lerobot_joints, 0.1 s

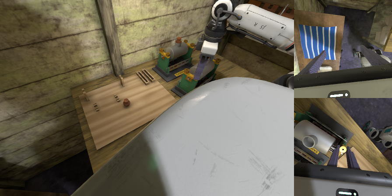R joints 102 109 -93 113 -90 100 162, 265 -539 162, 0 0 -100, -37 93 0, 24. L joints -34 128 38 86 121 -90 19, 466 398 295, 0 0 -100, 0 -100 0, 128. Torso joints 384. Base. Head -46 50. Camera 124 -56 528, 45 -46 -77, -72 -70 0
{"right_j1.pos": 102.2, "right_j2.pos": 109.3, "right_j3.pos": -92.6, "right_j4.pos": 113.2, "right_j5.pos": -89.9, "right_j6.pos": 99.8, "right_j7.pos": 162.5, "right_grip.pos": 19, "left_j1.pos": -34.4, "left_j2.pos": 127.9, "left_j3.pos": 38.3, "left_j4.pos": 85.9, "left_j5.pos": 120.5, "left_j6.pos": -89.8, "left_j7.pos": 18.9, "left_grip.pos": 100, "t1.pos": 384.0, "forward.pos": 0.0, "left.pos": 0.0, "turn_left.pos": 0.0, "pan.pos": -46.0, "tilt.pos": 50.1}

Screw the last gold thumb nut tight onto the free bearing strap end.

{"right_j1.pos": 102.2, "right_j2.pos": 109.3, "right_j3.pos": -92.3, "right_j4.pos": 113.2, "right_j5.pos": -89.9, "right_j6.pos": 99.9, "right_j7.pos": 164.7, "right_grip.pos": 16, "left_j1.pos": -34.4, "left_j2.pos": 127.8, "left_j3.pos": 38.3, "left_j4.pos": 85.9, "left_j5.pos": 120.5, "left_j6.pos": -89.7, "left_j7.pos": 18.8, "left_grip.pos": 100, "t1.pos": 384.1, "forward.pos": 0.0, "left.pos": 0.0, "turn_left.pos": 0.0, "pan.pos": -45.9, "tilt.pos": 50.1}
